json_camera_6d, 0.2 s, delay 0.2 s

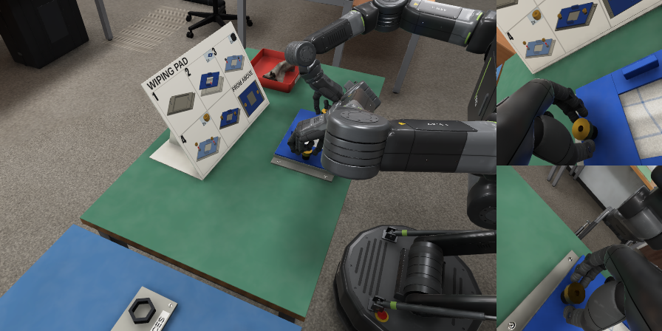R 250 -174 1118, -1 71 71, 98 14 -13, 32, tips 15 23 125, 24 70 125, 6 70 126, -10 40 66, -21 39 59. L 167 -43 988, 0 70 72, 98 14 -14, 31, tips 15 -24 124, 24 -70 125, 7 -70 125, -10 -40 66, -21 -39 60. Base. Camera 720, 0 -71 -71
{"right": {"position": [0.250, -0.174, 1.118], "rotation": [0.190, -0.692, 0.696, 0.982, 0.140, -0.129], "gripper": 0.032, "thumb": [0.015, 0.023, 0.125], "index": [0.024, 0.070, 0.125], "middle": [0.006, 0.070, 0.126], "ring": [-0.010, 0.040, 0.066], "little": [-0.021, 0.039, 0.059]}, "left": {"position": [0.167, -0.043, 0.988], "rotation": [0.195, -0.702, 0.685, 0.981, 0.141, -0.135], "gripper": 0.031, "thumb": [0.015, -0.024, 0.124], "index": [0.024, -0.070, 0.125], "middle": [0.007, -0.070, 0.125], "ring": [-0.010, -0.040, 0.066], "little": [-0.021, -0.039, 0.060]}, "base": [0.000, 0.000, 0.000]}

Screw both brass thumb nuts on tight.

{"right": {"position": [0.251, -0.174, 1.118], "rotation": [-0.312, -0.677, 0.667, 0.950, -0.218, 0.223], "gripper": 0.032, "thumb": [0.015, 0.023, 0.125], "index": [0.024, 0.070, 0.125], "middle": [0.006, 0.070, 0.125], "ring": [-0.010, 0.040, 0.065], "little": [-0.021, 0.039, 0.059]}, "left": {"position": [0.169, -0.043, 0.988], "rotation": [-0.309, -0.677, 0.667, 0.951, -0.216, 0.222], "gripper": 0.031, "thumb": [0.016, -0.024, 0.124], "index": [0.024, -0.071, 0.125], "middle": [0.007, -0.070, 0.125], "ring": [-0.010, -0.040, 0.066], "little": [-0.021, -0.039, 0.060]}, "base": [0.000, 0.000, 0.000]}
